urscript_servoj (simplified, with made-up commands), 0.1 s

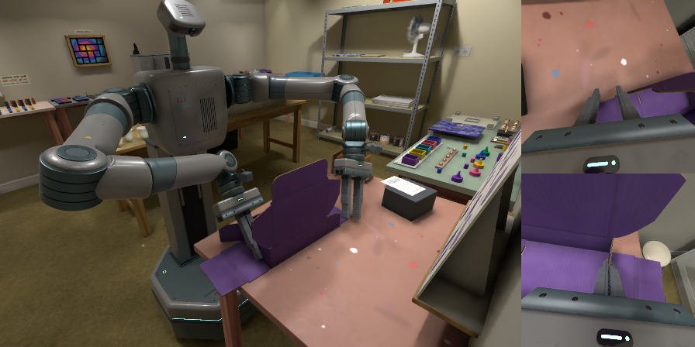R joints 87 30 -110 128 -144 88 -70, 588 -115 19, 63 -4 -77, -6 -100 0, 2. L joints 89 49 -103 104 -96 46 -132, 668 188 38, 32 -40 -86, -21 -91 35, 40. Torso joints 611. Base. Camera 999 -450 524, -68 58 -45, 66 75 -3
right: servoj([1.5131, 0.5286, -1.9138, 2.2426, -2.5122, 1.5276, -1.2171])
right: rq_move(251)
left: servoj([1.5582, 0.8598, -1.7912, 1.8192, -1.6839, 0.8113, -2.2983])
left: rq_move(176)
set_torso([0.611])
set_base([0.000, 0.000, 0.0000])

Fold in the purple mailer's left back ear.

right: servoj([1.4952, 0.5275, -1.9222, 2.2034, -2.5065, 1.4862, -1.2351])
right: rq_move(255)
left: servoj([1.5647, 0.8182, -1.7991, 1.8252, -1.7189, 0.8114, -2.2304])
set_torso([0.609])
set_base([0.000, 0.000, -0.0001])
